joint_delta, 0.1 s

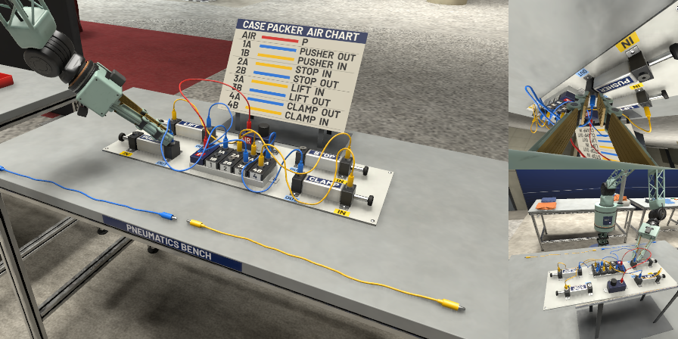R joints -8 53 99 -92 38 141, 985 -77 78, 47 -55 -69, 77 64 0, 21. Torso joints 167. Camera 128 -725 567, 80 34 -49, 41 -91 3

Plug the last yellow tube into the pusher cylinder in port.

R496493507504502500500
